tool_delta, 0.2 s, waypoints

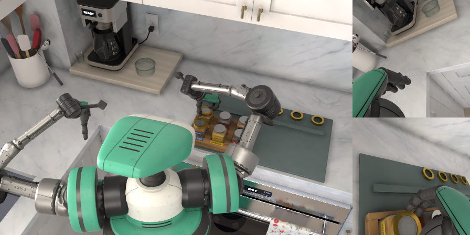R 110 1168 1227, -1 100 -1, 85 1 53, 53, tips 11 12 124, 26 80 126, 6 81 125, -10 43 56, -22 41 51. L -349 1037 1019, 0 100 0, 11 0 -99, 96, tips 15 12 123, 21 -106 124, 4 -106 125, -13 -107 122, -28 -104 102. Base. Camera 1258, -1 70 71, 100 2 0

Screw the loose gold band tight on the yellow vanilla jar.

R500500500500500500509t503496500i499505500m500504500r500499503l500498504 L500500500
